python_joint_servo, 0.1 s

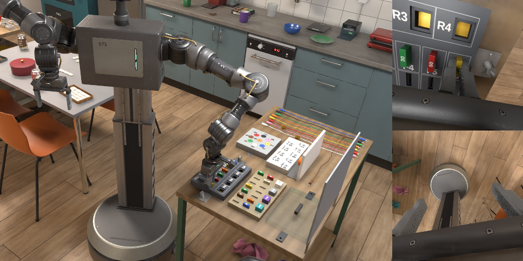R joints 138 26 -125 137 -52 22 -166, 376 -202 355, 0 0 -100, 0 -100 0, 110. L joints 70 66 -111 109 -55 -19 8, 359 444 21, 0 0 -100, 86 -51 0, 8. Torso joints 897. Base. Camera 1693 430 1169, -83 -4 -55, -9 99 6
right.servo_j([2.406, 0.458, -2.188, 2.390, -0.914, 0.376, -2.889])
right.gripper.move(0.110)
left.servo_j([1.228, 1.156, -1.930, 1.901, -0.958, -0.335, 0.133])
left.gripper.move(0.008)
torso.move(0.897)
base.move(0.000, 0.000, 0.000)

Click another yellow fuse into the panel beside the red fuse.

right.servo_j([2.408, 0.455, -2.186, 2.382, -0.915, 0.383, -2.890])
left.servo_j([1.225, 1.156, -1.930, 1.900, -0.954, -0.338, 0.131])
left.gripper.move(0.022)
torso.move(0.896)
